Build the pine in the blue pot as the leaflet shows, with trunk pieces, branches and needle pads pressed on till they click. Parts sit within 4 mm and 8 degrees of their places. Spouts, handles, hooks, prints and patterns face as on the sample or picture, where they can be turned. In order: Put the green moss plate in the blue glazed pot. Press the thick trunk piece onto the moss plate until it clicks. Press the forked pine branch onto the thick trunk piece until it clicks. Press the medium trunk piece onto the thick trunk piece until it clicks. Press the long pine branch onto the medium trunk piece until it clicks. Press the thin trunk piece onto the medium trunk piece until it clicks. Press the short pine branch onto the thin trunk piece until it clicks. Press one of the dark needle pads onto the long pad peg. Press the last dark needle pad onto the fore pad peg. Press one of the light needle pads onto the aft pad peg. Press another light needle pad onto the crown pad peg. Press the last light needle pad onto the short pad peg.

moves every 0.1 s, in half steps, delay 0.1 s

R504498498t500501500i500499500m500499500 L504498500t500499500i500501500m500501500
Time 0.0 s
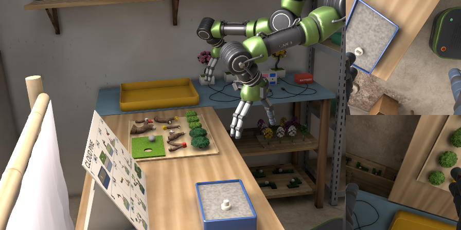C520 R549628722500600500415500447126t500425646i512574647m488574647e607562668 L554621545500600500585500553126t500575645i512426647m488426647e619535549

R500504485505506507500t500509500i500491500m500491500 L504500494495490504500t500491500i500509500m500509500
R494512459511514515500t500512500i500488500m500488500 L506502484489472511500t500488500i500512500m500512500
R487522427516526528500t500511500i500489500m500489500 L516502471483450516500t500489500i500511500m500511500
R481526399521536539500t500510499i500490499m500490499 L528498462478428520500t500489500i500511500m500511500
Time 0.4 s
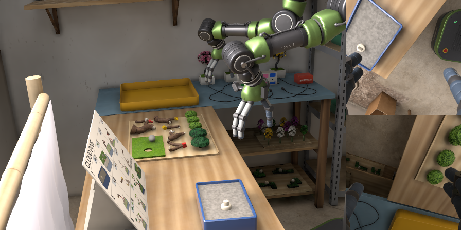C520 R547630716493600505412496453109t500436646i512562647m488562647e611563664 L554622543496600494577507563110t500564646i512437647m488437647e626541549

R480524380521544545500t500511500i500489500m500489500 L542488454477414523500t500489500i500511500m500511500
R479520368518548547500t500502500i500501500m500501500 L554478453479406522500t500498500i500500499m500500499
R479512363511550547500t500514501i500490501m500490501 L564462456483402522500t500487501i500509501m500509501
R481506363507552547500t500503500i500496500m500496500 L568450460489402520500t500497500i500503500m500503500
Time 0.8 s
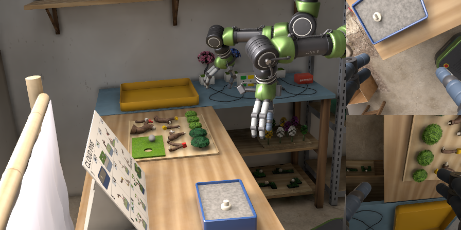C520 R542634692468592524406473480089t500448646i512553647m488553647e625566655 L564618534491597476525525593089t500553646i512446647m488446647e646555550

R483494362501556548500t500503499i500497499m500497499 L565444468493410520500i500505500m500505500
R486484363495558545500t500503499i500498499m500498499 L558444473497424519500t500493499i500507500m500507500
R490474363488560544500t500520499i500486500m500486500 L542458482499448513500t500476497i500519499m500519499
R493464364485562541500t500499500i500499500m500499500 L524476490t500494500i500505500m500505500
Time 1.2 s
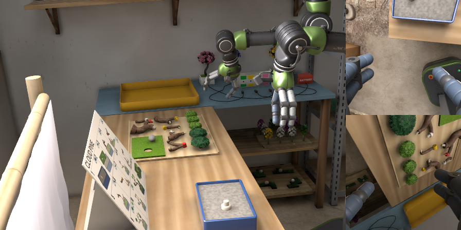C520 R539632672456583534413451508078t500454646i512548647m488548647e634566654 L572610530493596471485527595072t500544646i512455647m488455647e662562552

R498454366479564537500 L509492496501490502500t500508500i500495500m500495500
R498444371475566532500t500489500 L502498499i500489500m500489500
R500436376471564530500
R501430384470562526500
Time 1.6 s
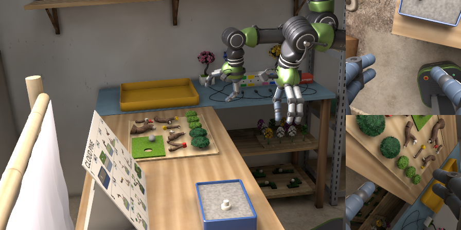C520 R539623650455579542435439545084t500449646i512550647m488550647e637566655 L573609529493596471480527594083t500551646i512451647m488451647e663562552

R504432396470556521500
R506438415474546515500
R503456440481532510500
R502474469
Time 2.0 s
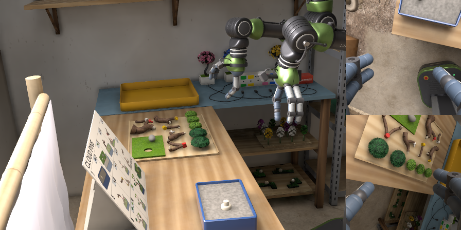C520 R540613634459580543458442570084t500449646i512550647m488550647e635566655 L573609530493596471481527594085t500552646i512450647m488450647e663562552

hold
R502496499498502501500
hold
hold
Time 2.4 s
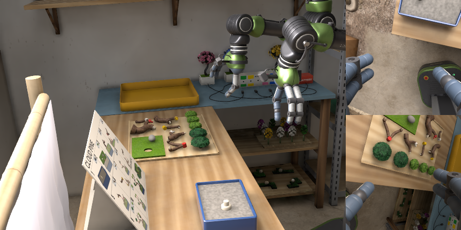C520 R539611633459581542461443572084t500449646i512550647m488550647e635566655 L573609530493596471481527594085t500552646i512450647m488450647e663562552

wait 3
L504498500
R503498501
hold
hold
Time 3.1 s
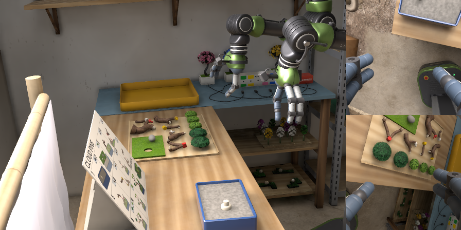C520 R540611633459581542461443572084t500449646i512550647m488550647e635566655 L573609530493596471481527594085t500552646i512450647m488450647e663562552

hold
B503498499
B511494496
B523488492
B534482488
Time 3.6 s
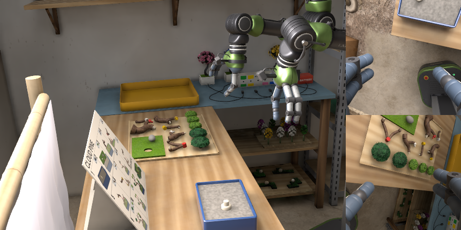C520 R536611634459581543462443573084t500449646i512550647m488550647e630566655 L569608530492596471481527595085t500552646i512450647m488450647e657562552

B543477485
B550473483
B553471481
B553471481
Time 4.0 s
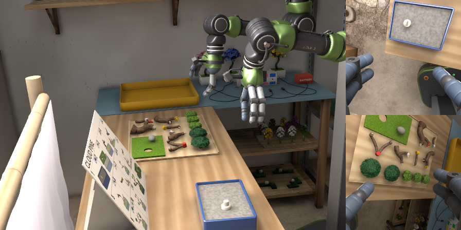C520 R513612640462581545465443574084t500449646i512550647m488550647e609566656 L540609534492596472486527595085t500552646i512450647m488450647e631562552

B550473482
B545476484
B538480486
B528485490
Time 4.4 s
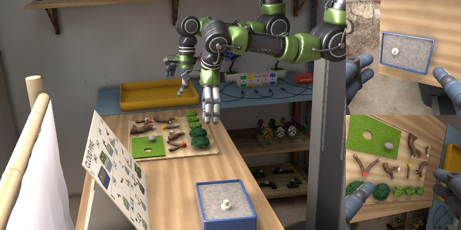C520 R490612647465581546469443576084t500449646i512550647m488550647e590566659 L512609541490596472491527596085t500552646i512450647m488450647e607562553

B517491494
hold
hold
hold
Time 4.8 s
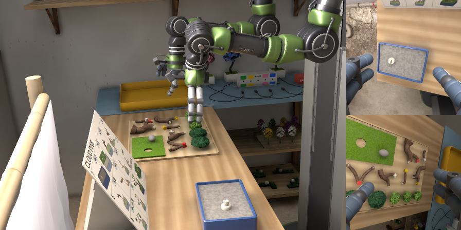C520 R488612648465581547470443576084t500449646i512550647m488550647e586566659 L509609542490596472492527596085t500552646i512450647m488450647e602562554

hold
hold
hold
hold
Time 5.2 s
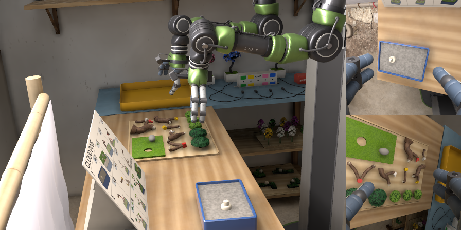C520 R488611648465581547470443576084t500449646i512550647m488550647e585566659 L509609541490596472492527596085t500552646i512450647m488450647e601562553

hold
hold
hold
hold
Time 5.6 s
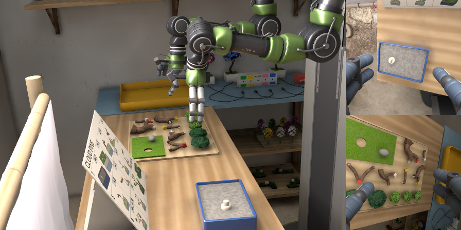C520 R488611648465581547470443576084t500449646i512550647m488550647e585566659 L509609542490596472492527596085t500552646i512450647m488450647e601562554

hold
R490518508490506498500t500501500i500499500m500499500 L494486481503494507500
R479538517481510495500t500509500i500490500m500490500 L490472461508488514500
R465562530468518492500t500511500i500488500m500488500 L484452435512482523500
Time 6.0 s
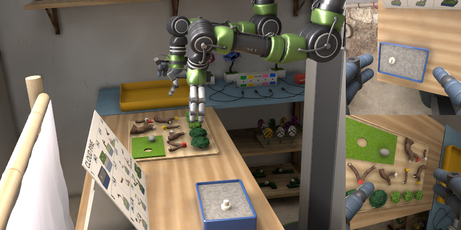C520 R487614649467584544471447580081t500451646i512548647m488548647e584566659 L508607539487596474488525596085t500552646i512450647m488450647e602562553

R457578538460522488500t500511500i500488500m500488500 L480440417514476529500
R452590542453524487500t500504500i500497500m500497500 L476434408516474532500
R450594545451526488500t500518497i500486498m500486498 L476434408516472532500
R450594545451526488500t500502500i500499500m500499500 L478442418512476529500
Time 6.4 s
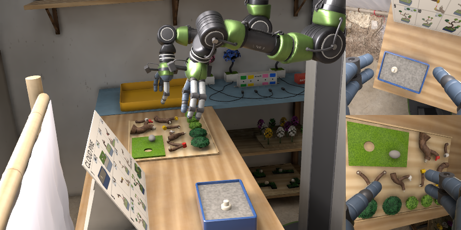C520 R478631656480595522481474595050t500467645i512534646m488534646e574566658 L503595523472594480469510594085t500552646i512450647m488450647e602562548

R451592543454526489500t500517496i500486498m500486498 L483452433510480524500
R457580538459522489500t500496501i500502501m500502501 L491470458507488517500
R468564531466518492500 L499484481
R480540519479512496500
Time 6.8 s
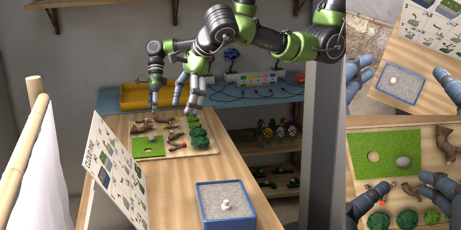C520 R471644661487599503492496600047t500468645i512532646m488532646e558563662 L501590516465592482462504592085t500552646i512450647m488450647e603562546

R493518509i500503500m500503500
hold
Rt500499500
hold
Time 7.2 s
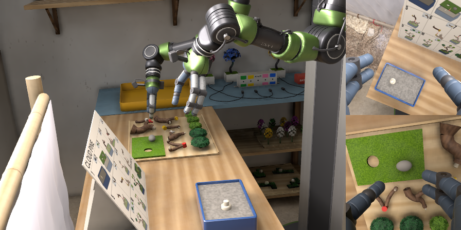C520 R470646662488599499495501600053t500465646i512534647m488534647e555562663 L501590516465592482462504592085t500552646i512450647m488450647e603562546

hold
hold
R502504499 L502502499
R502516499e497518499 L502516499e497516499
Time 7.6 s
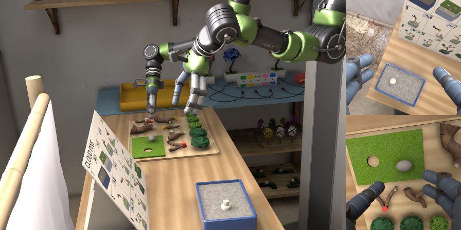C520 R470647662488599499495501600053t500464646i512535647m488535647e555562663 L501590516465592482462504592085t500552646i512450647m488450647e603562546

R502534499e497536499 L502534499e497536499
R504552500e497550499 L503554501e498552501
R504560500e494552500 L503562501e500554500
R503560501e494550500 L502560499e500552500
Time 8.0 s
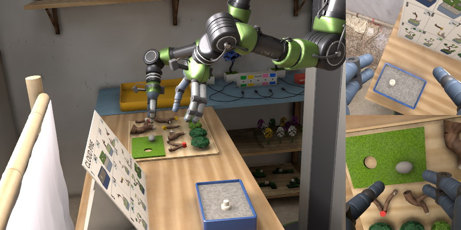C520 R470655662488599499495501600053t500464646i512535647m488535647e555569663 L501598516465592482462504592085t500552646i512450647m488450647e603569546

R502550499e496550500 L504552498e497552499
R502536499e502550499 L504536500e495548498
hold
L503504501
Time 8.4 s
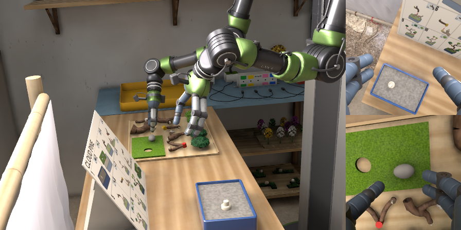C520 R470662662488599499495501600053t500464646i512535647m488535647e555577663 L501606516465592482462504592085t500552646i512450647m488450647e603577546

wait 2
L502500499
hold
R500502500
R498514501
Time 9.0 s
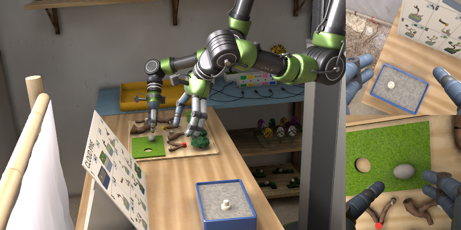C520 R470662662488599499495501600053t500464646i512535647m488535647e555578663 L501606516465592482462504592085t500552646i512450647m488450647e603577546

R497528499
R497540497
R495544498502500499500
R495540498
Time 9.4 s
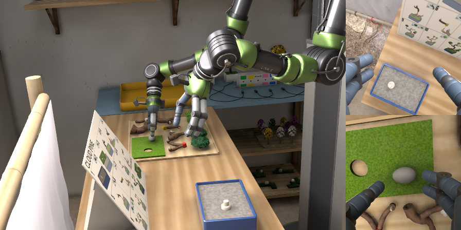C520 R469669662488599499495500600053t500464646i512535647m488535647e551576664 L501606516465592482462504592085t500552646i512450647m488450647e603577546

R497534499t500505500i500495500m500495500
R497528499
R500520500t500505500i500495500m500495500
Rt500505500i500495500m500495500
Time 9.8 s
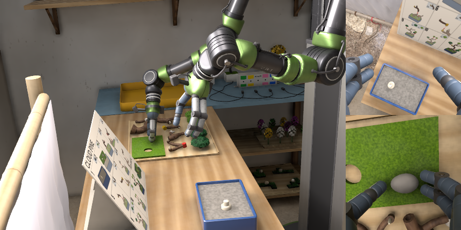C520 R468674662488599500495500600045t500469646i512530647m488530647e547575665 L501606516465592482462504592085t500552646i512450647m488450647e603577546

Rt500505500i500495500m500495500
Rt500505500i500495500m500495500
Rt500505500i500495500m500495500
Rt500505500i500495500m500495500
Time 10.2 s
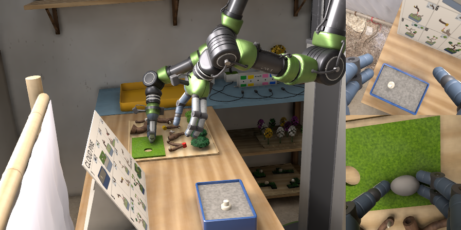C520 R468674662488599500495500600034t500474646i512525647m488525647e546574665 L501606516465592482462504592085t500552646i512450647m488450647e603577546

R502500499t500501500i500495500m500499500
Rt500507498i500495499m500495499
R502496499t500515495i500490497m500489497
R502488499t500518493i500487495m500487495
R502474499t500515494i500489496m500489496
R502454499t500515495i500488496m500488496
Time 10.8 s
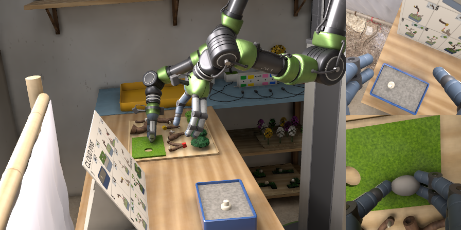C520 R468673662488599500495500600030t500476645i512523646m488523646e547575665 L501606516465592482462504592085t500552646i512450647m488450647e603577546

R502440499m500488497
R503432501t500516495i500487496m500487497
R503440501t500518494i500485496m500485496
R503460501t500520493i500484495m500484495
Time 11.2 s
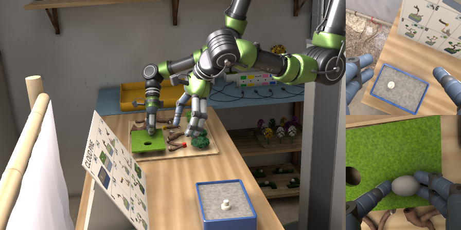C520 R468664662488599500495500600030t500476645i512523646m488524646e553577664 L501606516465592482462504592085t500552646i512450647m488450647e603577546

Rt500521492i500483495m500483495
hold
hold
R502498499
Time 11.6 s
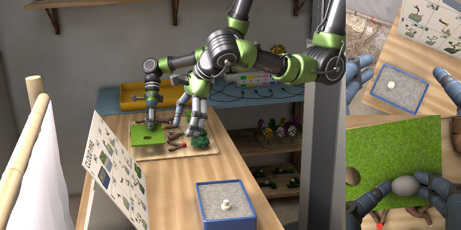C520 R468661662488599500495500600029t500477645i512523646m488523646e554577663 L501606516465592482462504592085t500552646i512450647m488450647e603577546

R506496489
R516494465
R528492434498502501500
R541490402
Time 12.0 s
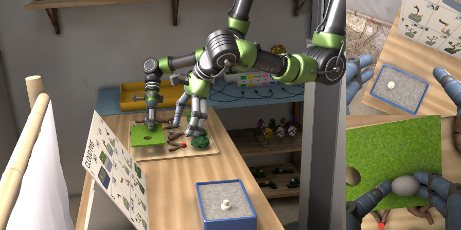C520 R470660657488599500495500600029t500477645i512523646m488523646e557578662 L501606516465592482462504592085t500552646i512450647m488450647e603577546

R550486381
R557484367
R559482362
R559482362498502501500
